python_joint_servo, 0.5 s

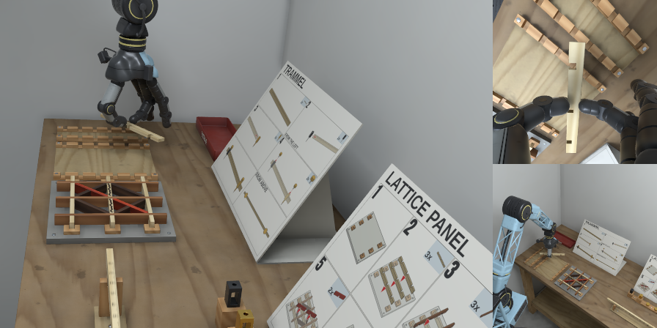R joints 10 29 6 115 -4 37 -22, 644 -54 65, -1 0 -100, 94 34 -1, 12, tips 0 -20 158, 30 95 176, 0 16 160, -30 95 176. Torso joints 490. Camera 115 -1386 569, 51 78 -38, 86 -50 11
arm.servo_j([0.174, 0.503, 0.097, 1.999, -0.071, 0.650, -0.382])
arm.gripper.move(0.012)
arm.move_thumb(0.000, -0.020, 0.158)
arm.move_index(0.030, 0.095, 0.176)
arm.move_middle(0.000, 0.016, 0.160)
arm.move_ring(-0.030, 0.095, 0.176)
torso.move(0.490)

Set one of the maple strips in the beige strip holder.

arm.servo_j([0.139, 0.523, -0.003, 1.956, 0.004, 0.676, -0.113])
arm.gripper.move(0.000)
arm.move_thumb(0.000, -0.013, 0.154)
arm.move_middle(0.000, 0.004, 0.155)
